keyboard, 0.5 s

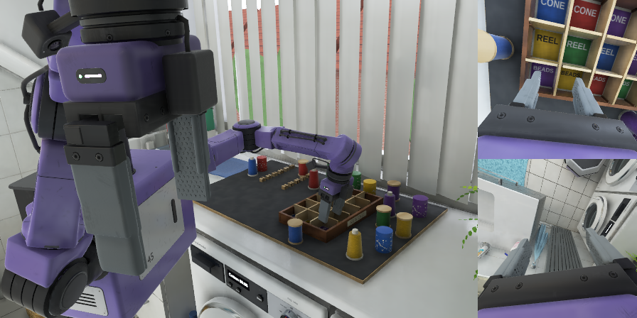R -66 128 255, 0 100 0, 32 0 95, 94. L 231 553 1030, -14 98 16, 76 0 65, 56. Base. Camera 622, -2 33 94, 100 7 0

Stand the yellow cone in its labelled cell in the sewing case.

L> d18 r51 s70 k5 l4
